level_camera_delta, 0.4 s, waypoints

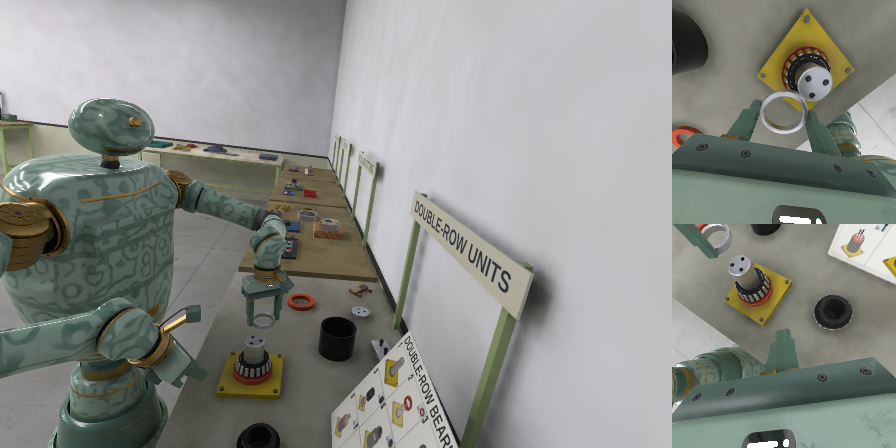R -205 510 558, 44 77 47, 74 0 -67, 0. L -126 522 790, 1 100 1, -84 1 -54, 62. Base. Camera 667, 4 29 96, 99 -13 0

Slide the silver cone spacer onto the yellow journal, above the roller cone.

R500500500500500500501 L490503449499500500490 B500500500
